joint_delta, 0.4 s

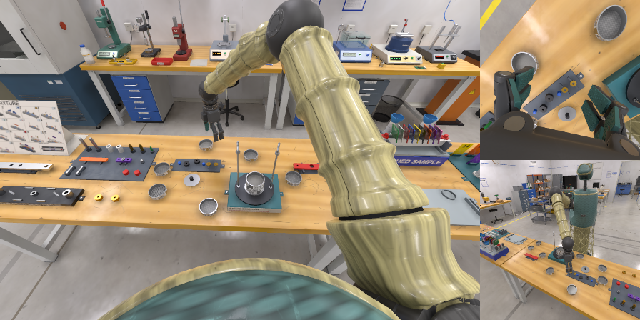R joints 116 5 23 71 -30 -52 100, 910 -96 173, -2 0 -100, -96 -27 2, 94. Torso joints 713. Base. Head -15 46. Camera 128 -22 782, 67 -18 -72, -26 -97 0

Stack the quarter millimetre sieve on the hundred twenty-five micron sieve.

R370443507276522433454500 B500500500
